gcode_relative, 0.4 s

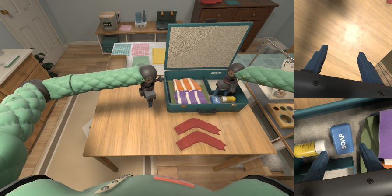R 708 -537 914, 0 -1 -100, -4 100 -1, 63. L 579 -24 1012, 0 0 -100, -94 -35 0, 60. Base. Head 0 52. Camera 128 -28 1620, 61 1 -79, 0 -100 -2

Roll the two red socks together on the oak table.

T1 G91 G1 X-26.5 Y6.0 Z49.7 A0.0 B-0.2 C5.4 S62.6
